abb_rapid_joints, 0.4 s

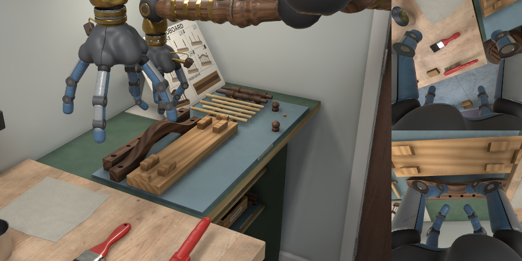R joints -50 82 94 75 97 84 132, 789 -63 174, 0 0 -100, 92 38 0, 62, tips 0 -41 179, 41 0 179, 0 41 179, -41 0 179. L joints 54 102 -95 88 -78 85 -57, 746 382 350, 0 0 -100, 0 -100 0, 195, tips 0 110 179, 110 0 179, 0 -110 179, -110 0 179. Torso joints 454. Base. Camera 399 1294 777, 18 -88 -44, -98 -20 -1
T_ROB_R: MoveAbsJ [-50.3,82.3,94.3,75.2,96.5,83.7,131.8], vmax, fine, tool0;
T_ROB_R: g_MoveTo 61.9;
T_ROB_R: Set_thumb [0.0,-40.8,178.8];
T_ROB_R: Set_index [40.7,0.0,178.6];
T_ROB_R: Set_middle [0.0,40.7,178.6];
T_ROB_R: Set_ring [-40.7,0.0,178.6];
T_ROB_L: MoveAbsJ [53.9,101.9,-95.0,88.1,-78.1,85.4,-56.8], vmax, fine, tool0;
T_ROB_L: g_MoveTo 195.4;
T_ROB_L: Set_thumb [0.0,109.7,178.8];
T_ROB_L: Set_index [109.8,0.0,178.8];
T_ROB_L: Set_middle [0.0,-109.8,178.8];
T_ROB_L: Set_ring [-109.8,0.0,178.8];
Set_torso [454.5];
Set_base [0.0,0.0,0.0];

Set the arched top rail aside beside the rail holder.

T_ROB_R: MoveAbsJ [-49.0,78.3,95.5,71.8,99.7,81.0,133.2], vmax, fine, tool0;
T_ROB_R: g_MoveTo 63.6;
T_ROB_R: Set_thumb [0.0,-41.7,178.8];
T_ROB_R: Set_index [40.9,0.0,178.7];
T_ROB_R: Set_middle [0.0,41.0,178.7];
T_ROB_R: Set_ring [-40.9,0.0,178.7];
Set_base [0.0,0.1,0.0];
